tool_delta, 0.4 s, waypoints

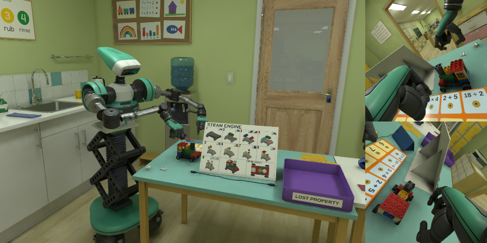R -28 515 1662, 0 100 0, 87 0 -49, 24, tips 16 20 107, 17 74 108, 7 43 74, -10 40 63, -22 39 57. L 113 515 1825, -9 91 -40, -3 40 91, 0, tips 21 -44 80, 17 -47 124, 6 -44 75, -10 -40 66, -22 -38 60. Base. Camera 655, 0 23 97, 100 -1 0

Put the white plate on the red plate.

R357500578500500502499t500500500i500499500m500500500r500500503l501500502 L500500500t500500500i499499500m500500500r500500500l500500500 B500500500
